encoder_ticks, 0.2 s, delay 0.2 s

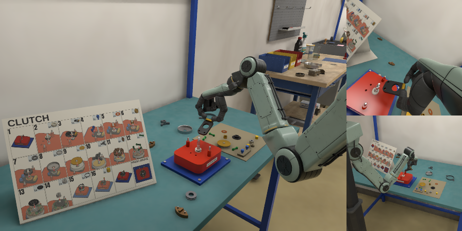R joints 32 22 113 22 -101 -15, 599 -210 165, 4 11 -99, 100 -7 3, 11, tips 22 35 129, 24 76 131, 8 54 76, -14 51 68. Torso joints 681. Base. Camera 134 635 587, 56 -73 -39, -79 -61 3
2417,2300,3332,2303,903,1873,11,22,35,129,24,76,131,8,54,76,-14,51,68,681,0,0,2048

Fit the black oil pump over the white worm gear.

2373,2249,3368,2285,925,1897,0,23,46,125,25,64,126,8,53,76,-13,51,67,681,0,0,2048
